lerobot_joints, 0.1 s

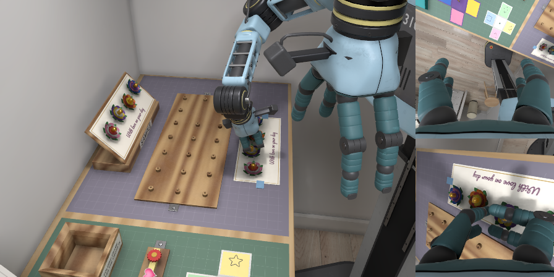R joints 38 57 -80 115 -120 105 160, 246 -299 46, -41 -40 -82, 5 89 -45, 0, tips 1 5 131, 19 13 106, -19 13 105, -19 -12 106. L joints 140 63 -104 124 -54 103 -28, 330 221 441, 0 0 -100, 0 -100 0, 112, tips 19 66 131, 19 -66 131, -19 -66 131, -19 66 131. Torso joints 787. Base. Camera 534 523 715, -15 -77 -62, -98 20 -2
{"right_j1.pos": 38.3, "right_j2.pos": 57.4, "right_j3.pos": -79.5, "right_j4.pos": 115.1, "right_j5.pos": -119.7, "right_j6.pos": 105.3, "right_j7.pos": 159.9, "right_grip.pos": 0, "right_thumb_x.pos": 1.3, "right_thumb_y.pos": 4.7, "right_thumb_z.pos": 130.8, "right_index_x.pos": 18.6, "right_index_y.pos": 13.0, "right_index_z.pos": 105.8, "right_middle_x.pos": -18.6, "right_middle_y.pos": 12.6, "right_middle_z.pos": 105.5, "right_ring_x.pos": -18.6, "right_ring_y.pos": -12.5, "right_ring_z.pos": 105.6, "left_j1.pos": 140.2, "left_j2.pos": 63.2, "left_j3.pos": -104.5, "left_j4.pos": 124.2, "left_j5.pos": -54.3, "left_j6.pos": 102.9, "left_j7.pos": -27.8, "left_grip.pos": 100, "left_thumb_x.pos": 18.6, "left_thumb_y.pos": 66.1, "left_thumb_z.pos": 131.0, "left_index_x.pos": 18.6, "left_index_y.pos": -66.1, "left_index_z.pos": 131.0, "left_middle_x.pos": -18.6, "left_middle_y.pos": -66.1, "left_middle_z.pos": 131.0, "left_ring_x.pos": -18.6, "left_ring_y.pos": 66.1, "left_ring_z.pos": 131.0, "t1.pos": 786.7, "forward.pos": 0.0, "left.pos": 0.0, "turn_left.pos": 0.0}

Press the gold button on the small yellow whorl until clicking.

{"right_j1.pos": 36.5, "right_j2.pos": 63.6, "right_j3.pos": -79.9, "right_j4.pos": 117.6, "right_j5.pos": -120.8, "right_j6.pos": 102.0, "right_j7.pos": 157.5, "right_grip.pos": 0, "right_thumb_x.pos": 1.4, "right_thumb_y.pos": 1.4, "right_thumb_z.pos": 132.3, "right_index_x.pos": 18.6, "right_index_y.pos": 13.2, "right_index_z.pos": 106.0, "right_middle_x.pos": -18.6, "right_middle_y.pos": 12.6, "right_middle_z.pos": 105.0, "right_ring_x.pos": -18.6, "right_ring_y.pos": -12.6, "right_ring_z.pos": 105.8, "left_j1.pos": 140.1, "left_j2.pos": 63.2, "left_j3.pos": -104.6, "left_j4.pos": 124.2, "left_j5.pos": -54.4, "left_j6.pos": 102.8, "left_j7.pos": -27.9, "left_grip.pos": 100, "left_thumb_x.pos": 18.6, "left_thumb_y.pos": 66.1, "left_thumb_z.pos": 131.0, "left_index_x.pos": 18.6, "left_index_y.pos": -66.1, "left_index_z.pos": 131.0, "left_middle_x.pos": -18.6, "left_middle_y.pos": -66.1, "left_middle_z.pos": 131.0, "left_ring_x.pos": -18.6, "left_ring_y.pos": 66.1, "left_ring_z.pos": 131.0, "t1.pos": 786.9, "forward.pos": -0.2, "left.pos": 0.1, "turn_left.pos": 0.0}
